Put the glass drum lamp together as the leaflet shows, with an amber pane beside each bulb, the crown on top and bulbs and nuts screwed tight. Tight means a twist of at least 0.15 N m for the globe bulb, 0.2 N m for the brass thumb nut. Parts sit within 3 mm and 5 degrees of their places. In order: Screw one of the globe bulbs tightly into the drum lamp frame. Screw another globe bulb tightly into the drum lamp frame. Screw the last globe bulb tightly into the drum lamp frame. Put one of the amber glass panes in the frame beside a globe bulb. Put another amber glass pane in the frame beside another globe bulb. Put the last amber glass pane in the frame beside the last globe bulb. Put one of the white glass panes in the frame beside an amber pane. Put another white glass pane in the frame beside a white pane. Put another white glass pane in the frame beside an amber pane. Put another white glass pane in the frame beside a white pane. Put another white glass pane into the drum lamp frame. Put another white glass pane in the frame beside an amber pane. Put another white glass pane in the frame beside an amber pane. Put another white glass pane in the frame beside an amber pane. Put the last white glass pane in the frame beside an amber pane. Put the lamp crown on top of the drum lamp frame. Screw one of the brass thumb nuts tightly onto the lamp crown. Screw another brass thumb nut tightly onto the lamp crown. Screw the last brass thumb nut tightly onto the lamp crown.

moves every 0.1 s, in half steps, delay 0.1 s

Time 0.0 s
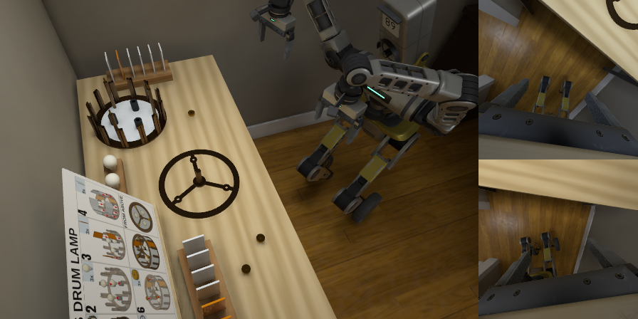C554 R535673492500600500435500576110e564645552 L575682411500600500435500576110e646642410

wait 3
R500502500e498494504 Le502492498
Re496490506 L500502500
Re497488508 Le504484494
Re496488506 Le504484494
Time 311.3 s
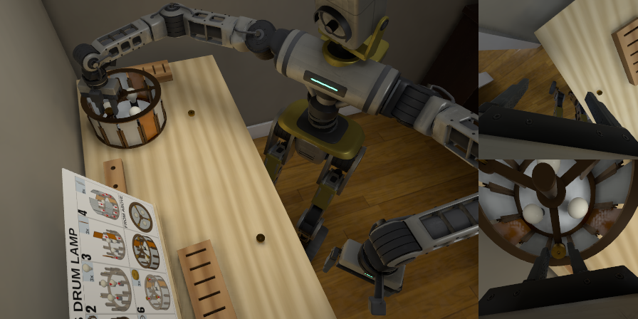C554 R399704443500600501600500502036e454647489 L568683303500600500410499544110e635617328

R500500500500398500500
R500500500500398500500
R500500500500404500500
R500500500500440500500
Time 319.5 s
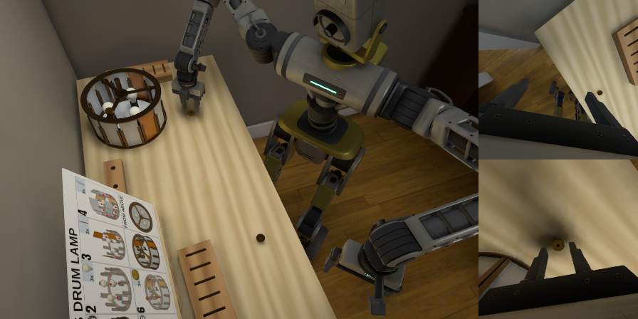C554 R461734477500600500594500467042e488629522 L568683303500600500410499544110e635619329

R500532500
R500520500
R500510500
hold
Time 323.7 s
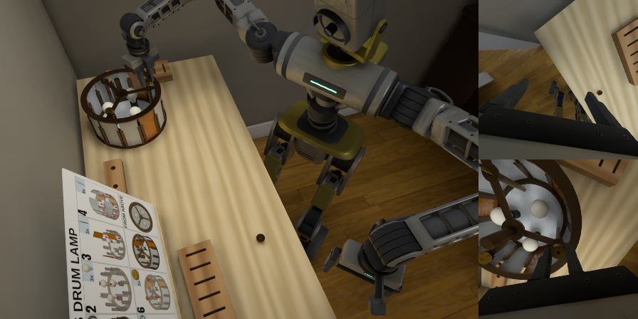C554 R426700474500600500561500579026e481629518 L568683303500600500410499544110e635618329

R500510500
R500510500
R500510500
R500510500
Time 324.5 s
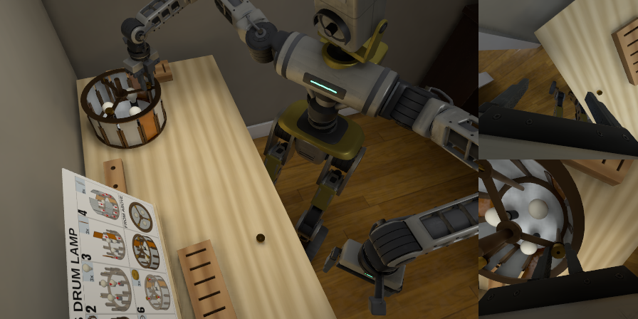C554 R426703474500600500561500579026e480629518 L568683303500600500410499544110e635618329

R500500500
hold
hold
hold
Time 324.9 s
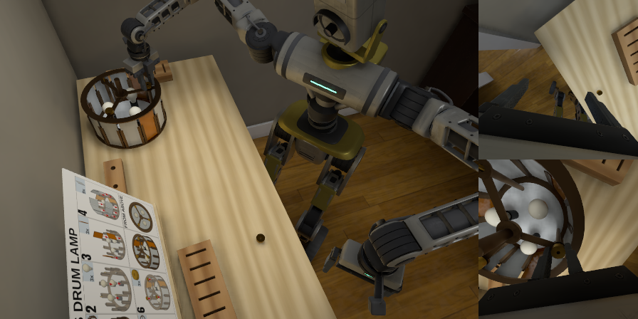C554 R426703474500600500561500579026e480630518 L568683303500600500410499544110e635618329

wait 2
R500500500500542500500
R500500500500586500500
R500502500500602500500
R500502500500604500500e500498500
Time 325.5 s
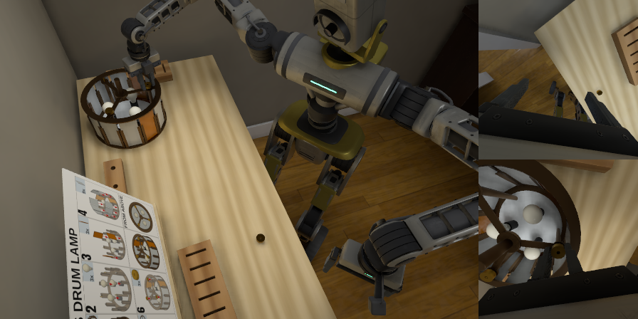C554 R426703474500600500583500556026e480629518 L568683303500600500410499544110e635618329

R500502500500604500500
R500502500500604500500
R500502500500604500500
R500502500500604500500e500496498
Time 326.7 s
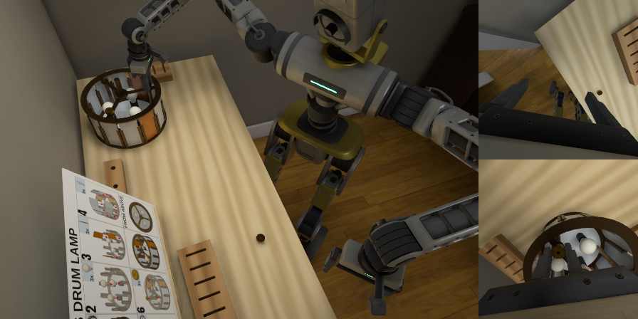C554 R426703474500600500484500401026e480625517 L568683302500600500410499544110e635618329

R500502500500604500500e500494498
R500502500500604500500
R500502502500604500500
R500502502500604500500e500494498
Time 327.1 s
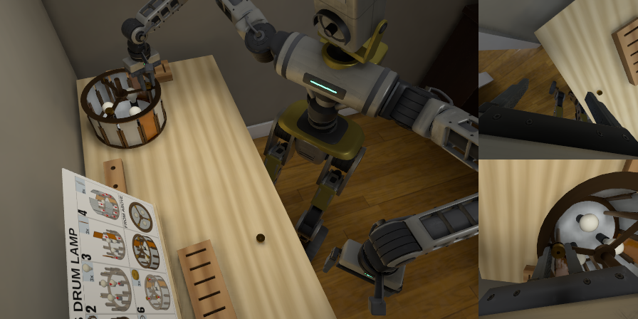C554 R426703474500600500419500441026e479624516 L568683303500600500410499544110e635618329

R500502502500604500500
R500502502500604500500
R500502502500604500500e500494498
R500502502500598500500
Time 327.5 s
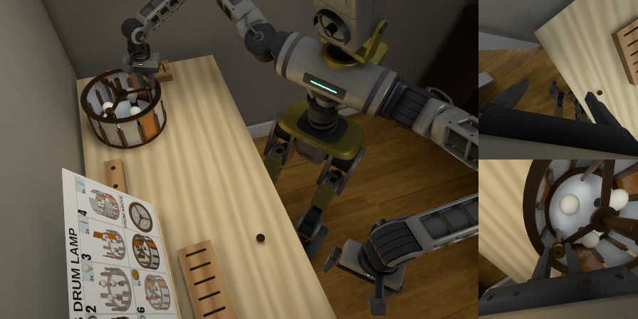C554 R426703474500600500401500514026e479622515 L568683302500600500410499544110e635618329

R500502502500564500500
R500502502500526500510
R500502502500504500509
R500500500500496500500
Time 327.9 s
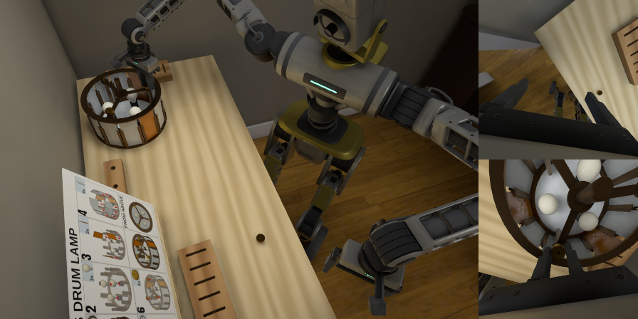C554 R426704474500600500419500559036e479621515 L568683302500600500410499544110e635618329

R500498498500486500500
R500498498500472500500
R500500500500438500500
R500500500500406500500e502512506
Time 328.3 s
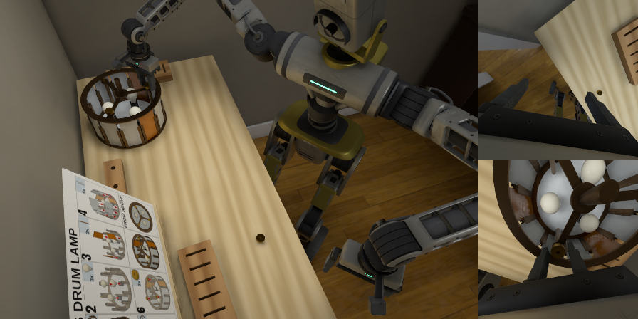C554 R426703474500600500413500550035e479621515 L568683303500600500410499544110e635618329

R500500500500392500500
R500500500500390500500
R500500500500390500500
R500500500500388500500e500510504
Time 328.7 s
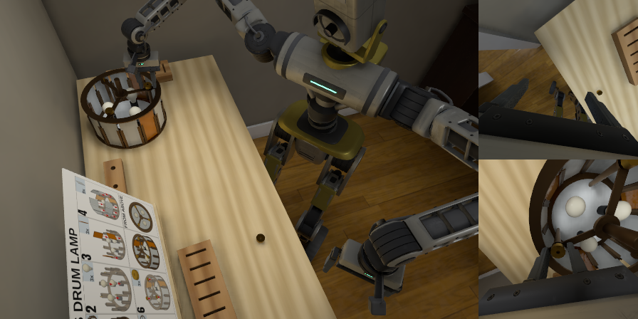C554 R426703475500600500403500477035e479623515 L568683303500600500410499544110e635618329

R500500500500388500500
R500500500500390500500
R500500500500390500500e502512506
R500500500500388500500
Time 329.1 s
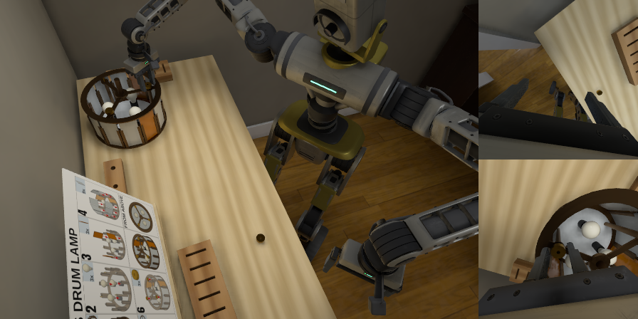C554 R426703475500600500451500413035e479624516 L568683303500600500410499544110e635618329

R500500500500388500500
R500500500500390500500
R500500500500390500500e502508504
R500500500500390500500
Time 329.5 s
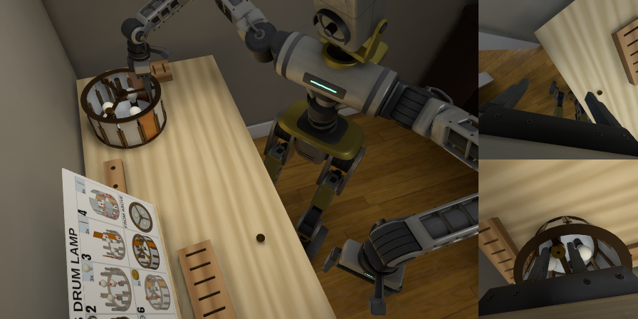C554 R426703474500600500532500405035e480626517 L568683303500600500410499544110e635618329

R500500500500388500500
R500500500500388500500
R500500500500390500500e502510504
R500500500500390500500
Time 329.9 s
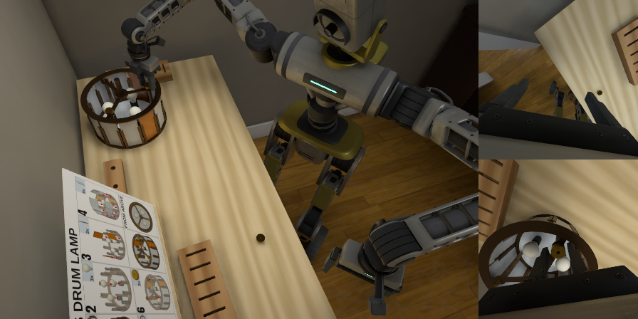C554 R426703474500600500591500460035e480627517 L568683303500600500410499544110e635618329

R500500500500388500500
R500500500500388500500
R500500500500390500500e500508502
R500500500500390500500
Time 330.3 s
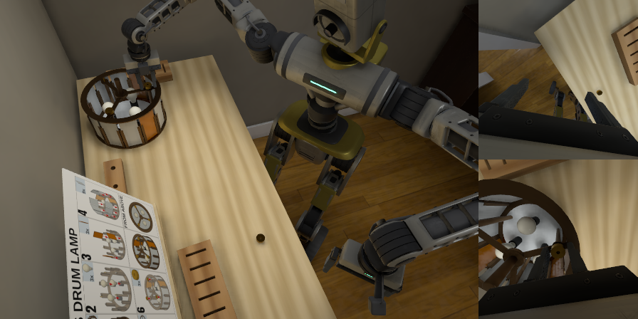C554 R426703474500600500592500540035e480628518 L568683303500600500410499544110e635618329

R500500500500390500500
R500500500500390500500e500508502
R500500500500388500500
R498500500500396500500
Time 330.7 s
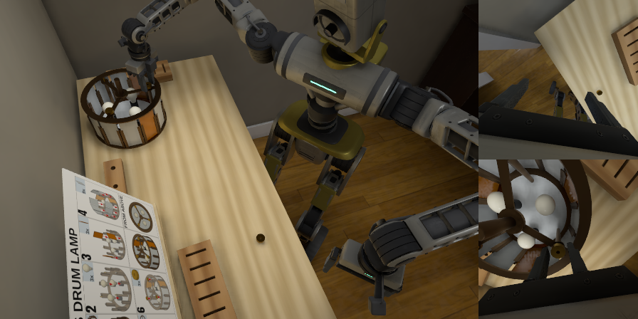C554 R426703474500600500533500594035e480630518 L568683302500600500410499544110e635618329

R500500500502434500500
R500500500500476500465
R500500500500496500500
hold
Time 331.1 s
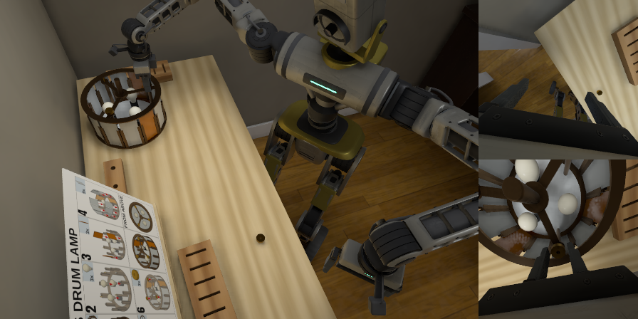C554 R426703474500600500483500599035e480630518 L568683303500600500410499544110e635618329

hold
hold
hold
R500500500500544500500
R500500500500588500500e500498500
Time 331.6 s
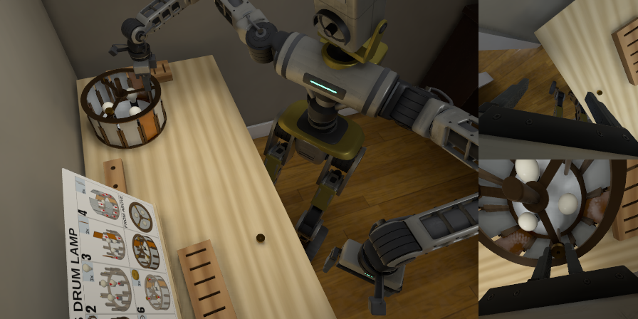C554 R426703474500600500486500599026e480630518 L568683303500600500410499544110e635618329

R500500500500604500500
R500500500500604500500
R500500500500604500500e500500500
R500500500500604500500
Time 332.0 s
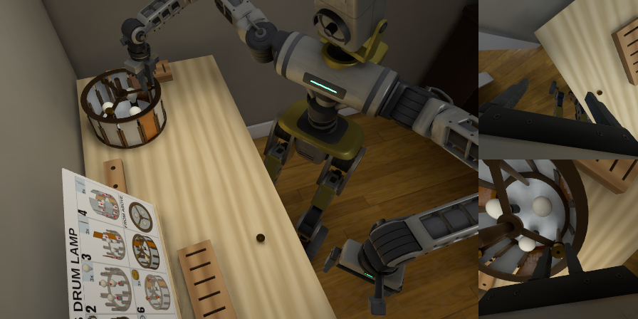C554 R426703474500600500559500581026e480629518 L568683303500600500410499544110e635618329

R500500500500606500500
R500500500500606500500
R500500500500606500500e500500500
R500500500500604500500
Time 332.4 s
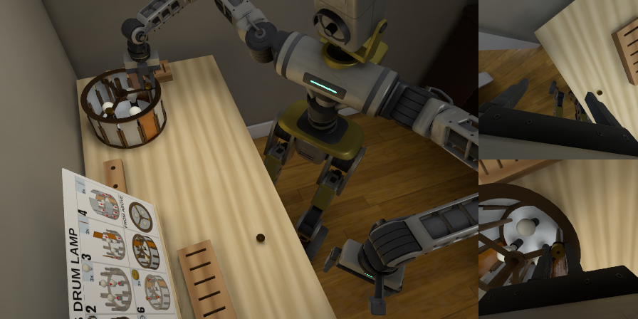C554 R426703474500600500599500515026e480628518 L568683303500600500410499544110e635618329

R500500500500604500500
R500500500500606500500
R500500500500606500500e502494500
R500500500500604500500
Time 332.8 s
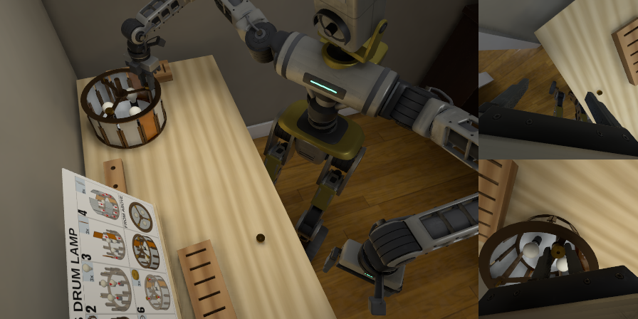C554 R426704474500600500574500433026e480627517 L568683303500600500410499544110e635618329

R500500500500604500500
R500502500500606500500e500496500
R500502500500606500500
R500502500500604500500
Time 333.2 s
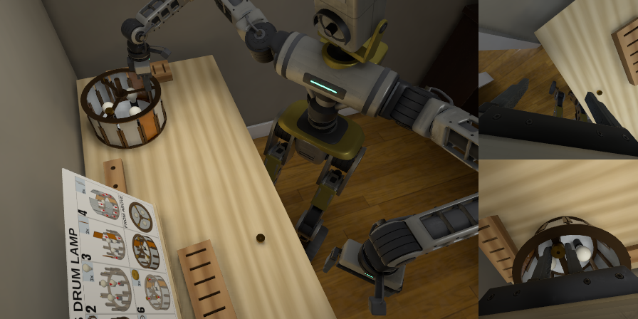C554 R426704474500600500515500401026e479626517 L568683302500600500410499544110e635618329

R500502500500604500500
R500502500500606500500e502496500
R500502500500606500500
R500502500500606500500
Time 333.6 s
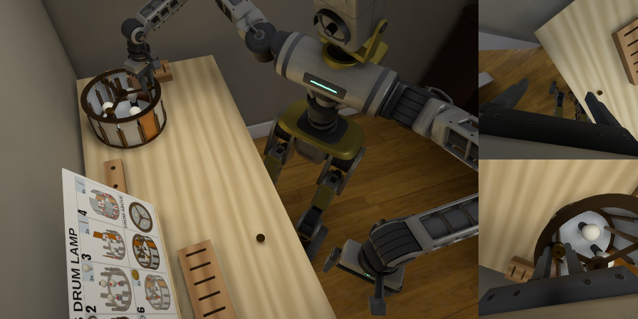C554 R426704474500600500441500419026e479625516 L568683303500600500410499544110e635618329

R500502500500604500500e500494498
R500502500500604500500
R500502500500606500500
R500502500500606500500e500494498
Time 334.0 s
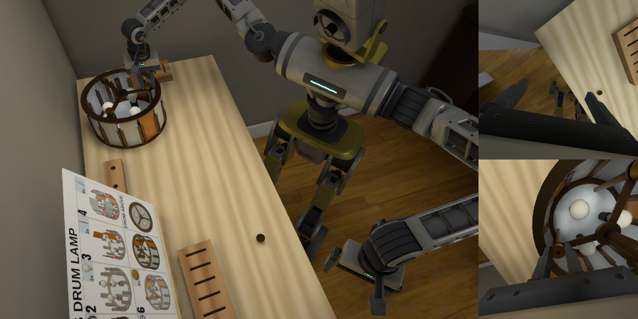C554 R426704474500600500401500485026e479623516 L568683303500600500410499544110e635618329

R500502500500604500500
R500502500500598500500
R500502500500564500500
R500502500500524500510
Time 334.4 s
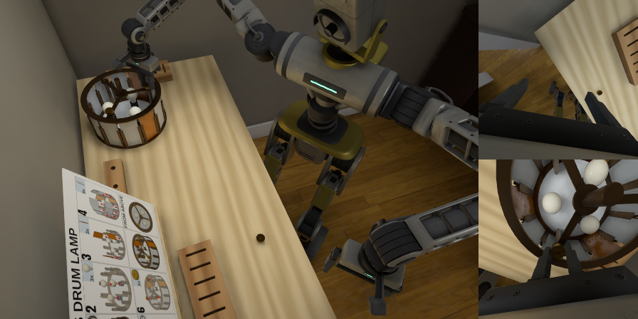C554 R426704474500600500416500554026e479621515 L568683303500600500410499544110e635618329

R500502500500504500509
R500500500500498500500
R500498500500488500500
R500498500500470500500
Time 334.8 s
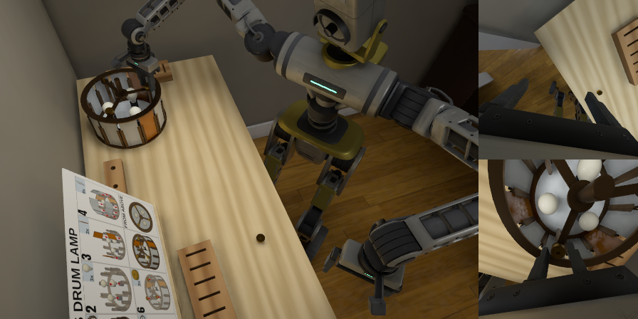C554 R426704474500600500418500557035e479621514 L568683303500600500410499544110e635618329

R500500500500438500500e502510506
R500500500500406500500
R500500500500392500500
R500500500500390500500
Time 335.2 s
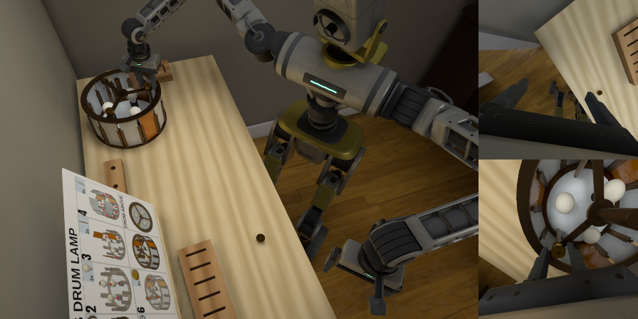C554 R426704474500600500400500508035e479622515 L568683303500600500410499544110e635618329

R500500500500390500500e502512506
R500500500500388502500
R500500500500388502500
R500500500500390500500
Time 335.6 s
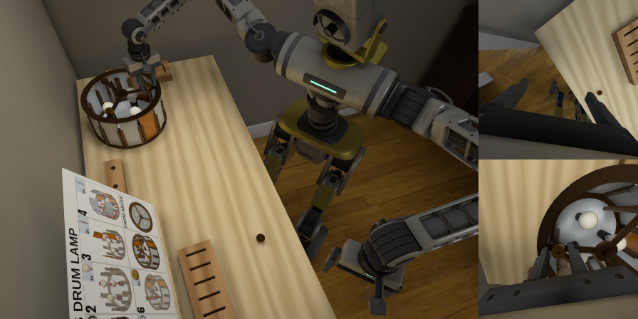C554 R426704474500600500427500432035e479624516 L568683303500600500410499544110e635618329

R500500500500390500500e500512504
R498500500500388500500
R500500500500388500500
R500500500500390500500
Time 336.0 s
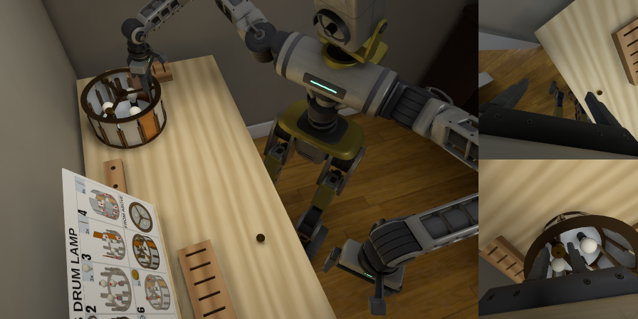C554 R426704474500600500501500400035e480626517 L568683303500600500410499544110e635618329

R500500500500390500500e502508504
R500500500500390500500
R500500500500388500500
R500500500500388500500e502506504
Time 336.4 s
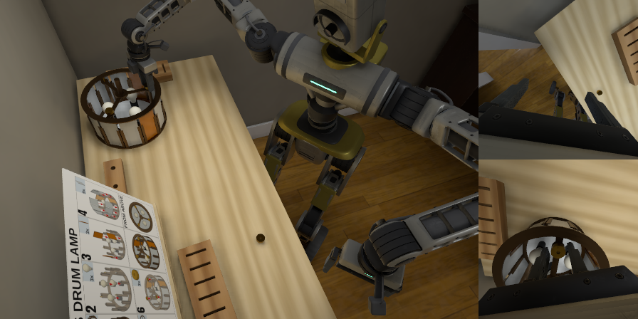C554 R426704474500600500574500433035e480627517 L568683303500600500410499544110e635618329

R500500500500390500500
R500500500500390500500
R500500500500388500500e500508502
R500500500500388500500
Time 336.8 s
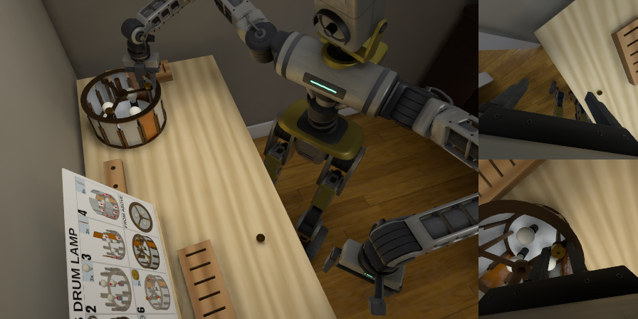C554 R426704474500600500600500510035e480628517 L568683303500600500410499544110e635618329

R500500500500390500500
R500502500500390500500e500508502
R500500500500388500500
R500500500500388500500
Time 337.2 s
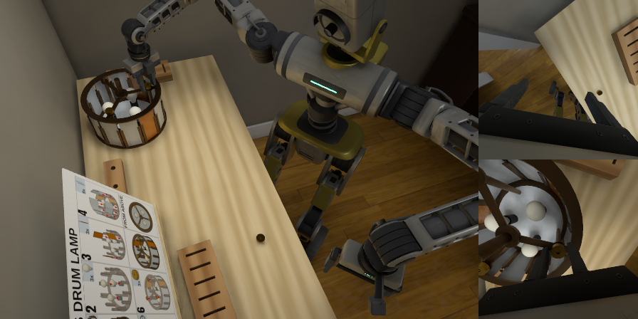C554 R426704474500600500560500580035e480630518 L568683303500600500410499544110e635618329

R500500500500390500500
R500500500500398500500e500508502
R500500500500434500500
R500500500500474500465
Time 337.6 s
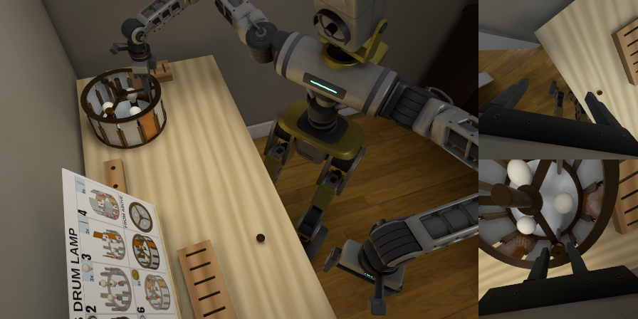C554 R426704474500600500488500599035e480630518 L568683303500600500410499544110e635618329

hold
hold
hold
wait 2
R500500500500544500500
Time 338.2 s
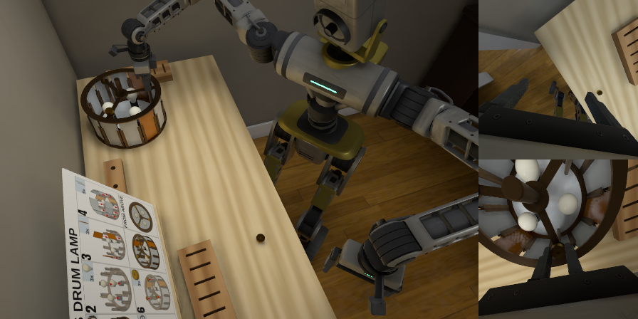C554 R426704474500600500483500598026e480631518 L568683303500600500410499544110e635618329

R500500500500588500500
R500500500500604500500
R500500500500606500500e500500500
R500500500500606500500
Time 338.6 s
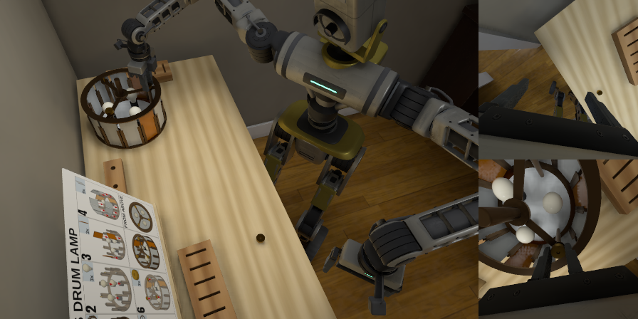C554 R426704474500600500533500594026e480629518 L568683303500600500410499544110e635618329

R500500500500604500500
R500500500500604500500
R500500500500606500500e500500500
R500500500500606500500
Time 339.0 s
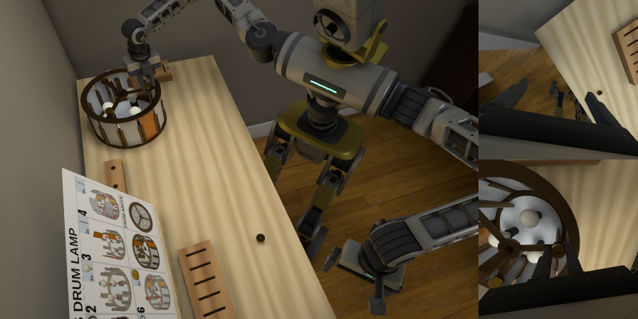C554 R426704474500600500590500543026e480628518 L568683303500600500410499544110e635618329

R500500500500604500500
R500500500500604500500
R500500500500606500500e500498500
R500500500500606500500
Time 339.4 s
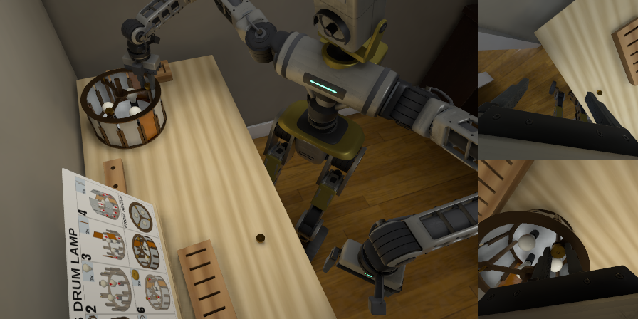C554 R426704474500600500594500467026e480628517 L568683303500600500410499544110e635618329

R500500500500606500500
R500500500500606500500
R500500500500604500500e502496500
R500500500500604500500
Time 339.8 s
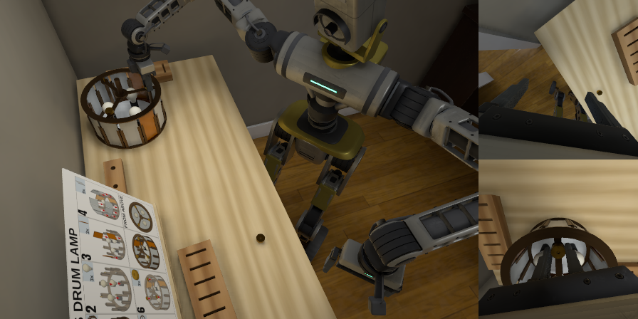C554 R426704474500600500543500410026e479626517 L568683303500600500410499544110e635618329

R500500500500606500500
R500500500500606500500
R500500500500604500500e500498500
R500500500500604500500
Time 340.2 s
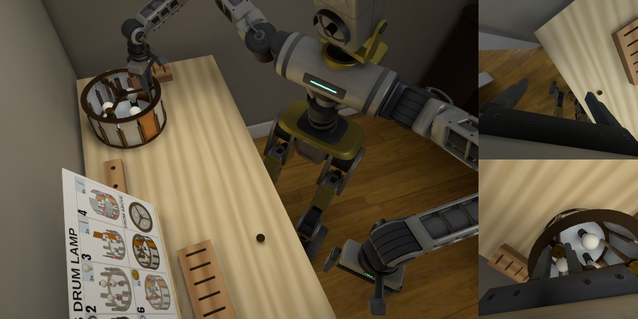C554 R426704474500600500466500406026e479625516 L568683303500600500410499544110e635618329

R500502500500606500500
R500502500500606500500
R500502500500604500500e500496498
R500502500500604500500
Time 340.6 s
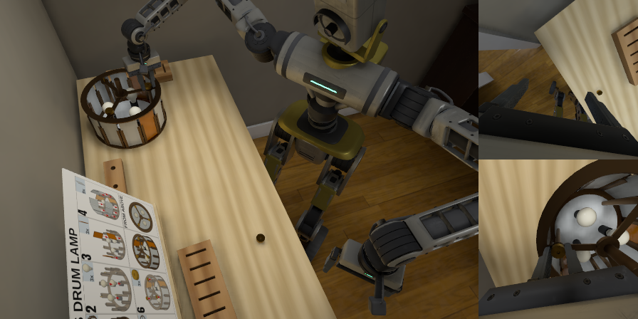C554 R426704474500600500410500457026e479623516 L568683302500600500410499544110e635618329

R500502500500606500500
R500502500500606500500e500492498
R500502500500598500500
R500502500500562500500
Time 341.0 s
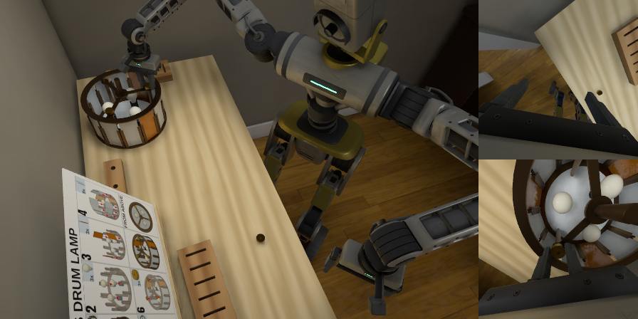C554 R426704474500600500409500542026e479622515 L568683302500600500410499544110e635618329

R500502500500524500510
R500502500500506500509
R500502500500498500500
R500500500500486500500
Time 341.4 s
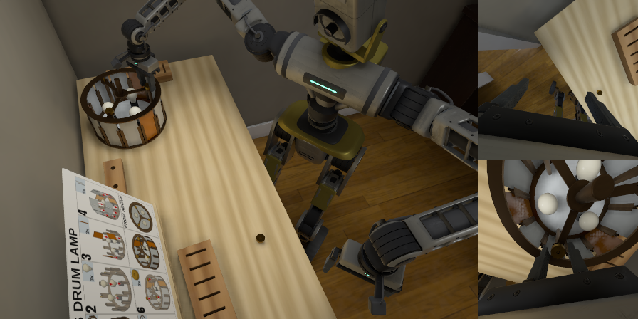C554 R426704474500600500419500559035e479621515 L568683303500600500410499544110e635618329

R500498500500470500500
R500498500500438500500
R500500500500406500500e502512506
R500500500500392500500
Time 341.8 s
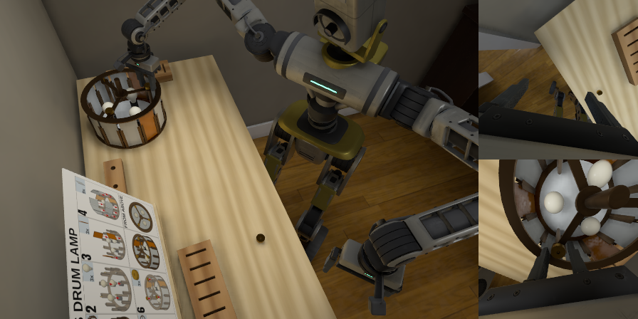C554 R426704474500600500407500537035e479622515 L568683303500600500410499544110e635618329

R500500500500390500500
R500500500500390500500
R500500500500390500500e502510506
R500500500500388502500
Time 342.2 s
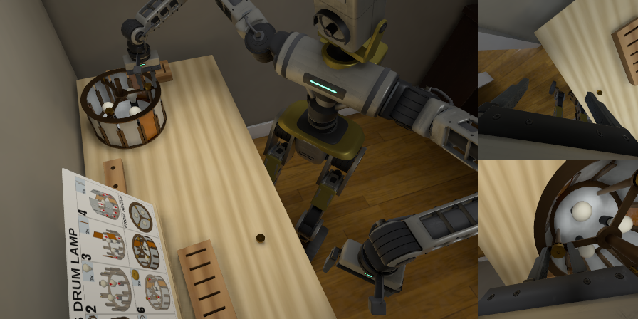C554 R426704474500600500409500458035e479623516 L568683303500600500410499544110e635618329

R500500500500388502500
R500500500500390500500e502508504
R500500500500390500500
R500500500500388500500
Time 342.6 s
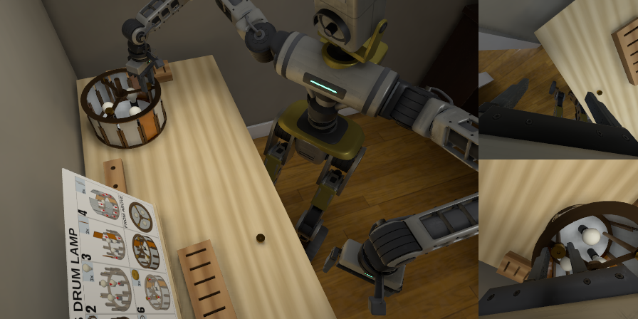C554 R426704474500600500470500405035e479625517 L568683303500600500410499544110e635618329

R500500500500388500500e502506504
R500500500500390500500
R500500500500390500500
R500500500500390500500e500508502
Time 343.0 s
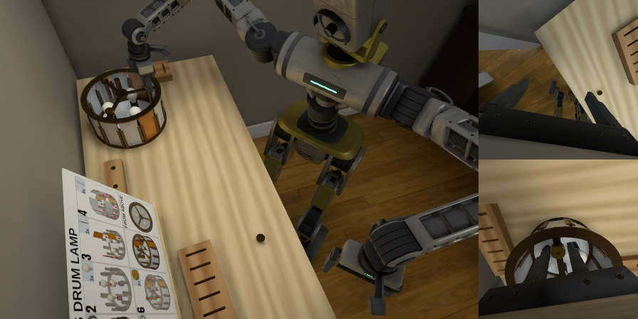C554 R426704474500600500550500414035e480627517 L568683303500600500410499544110e635618329

R498500500500388500500
R498500500500388500500
R500500500500390500500e502508504
R500500500500390500500
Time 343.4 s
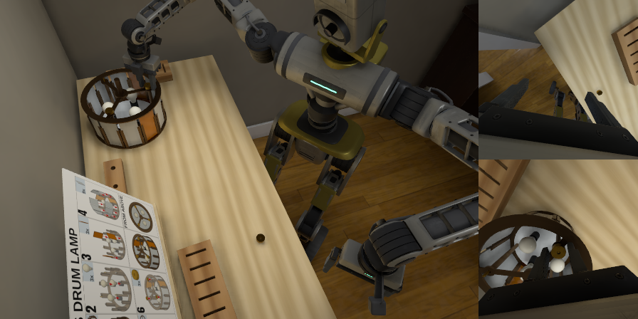C554 R426704474500600500598500479035e480628517 L568683303500600500410499544110e635618329

R500500500500388500500
R500500500500388500500
R500500500500390500500e502508504
R500500500500390500500
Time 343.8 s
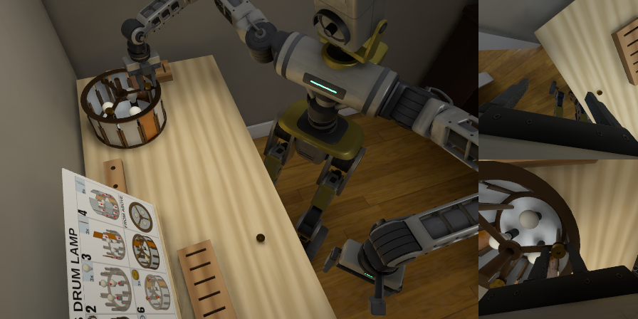C554 R426704474500600500581500558035e480629518 L568683303500600500410499544110e635618329

R500500500500388500500
R500500500500388500500
R500500500500398500500e500508502
R500500500500436500500
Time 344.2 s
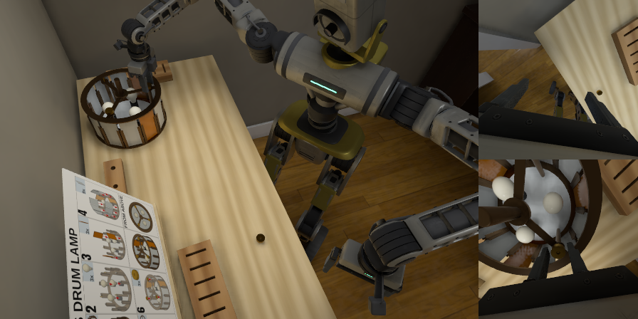C554 R426704474500600500512500599035e480630518 L568683303500600500410499544110e635618329

R500500500500474500465
hold
hold
hold
